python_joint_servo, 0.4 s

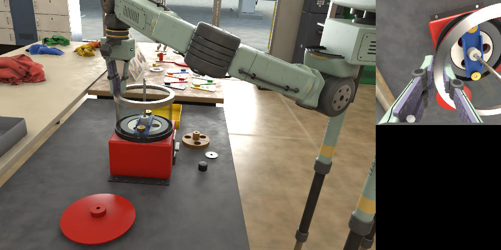R joints -31 108 84 79 -106 -99 54, 792 -102 251, 1 0 -100, -97 23 -1, 13. Torso joints 615. Base. Camera 568 794 554, 1 -91 -42, -100 -4 6
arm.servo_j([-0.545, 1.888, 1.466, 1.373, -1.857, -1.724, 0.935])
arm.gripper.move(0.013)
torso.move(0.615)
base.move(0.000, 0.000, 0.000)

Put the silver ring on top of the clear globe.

arm.servo_j([-0.544, 1.891, 1.463, 1.370, -1.858, -1.728, 0.935])
arm.gripper.move(0.032)
